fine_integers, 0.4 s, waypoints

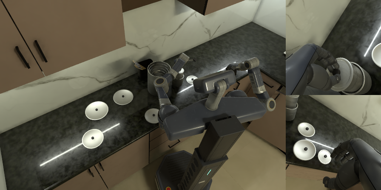R 399 -413 279, 0 0 -100, 100 0 0, 48, tips 15 15 124, 21 79 125, 4 79 125, -13 80 122, -27 81 109. L 669 -122 182, 0 0 -100, -98 22 0, 10, tips 15 -34 124, 23 -59 125, 5 -59 125, -10 -43 56, -22 -42 51. Base. Camera -465 487 1321, 63 -15 -77, -26 -97 -2
39894,-41320,27866,-22171,-22222,51,4841,1528,1529,12429,2116,7887,12540,444,7852,12543,-1270,7968,12155,-2712,8128,10926,66935,-12172,18195,-19644,24499,39,1046,1544,-3377,12401,2330,-5933,12487,519,-5913,12521,-1002,-4300,5603,-2176,-4162,5130,0,0,0

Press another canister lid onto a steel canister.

39872,-41293,27885,-22181,-22233,60,4871,1539,1500,12432,2114,7904,12541,442,7847,12547,-1272,7951,12152,-2701,8061,10921,66693,-12276,13081,-19485,24296,-86,0,1661,-5133,11791,2193,-5151,12185,518,-4870,12035,-1014,-4327,5581,-2111,-4077,5207,0,-7,2
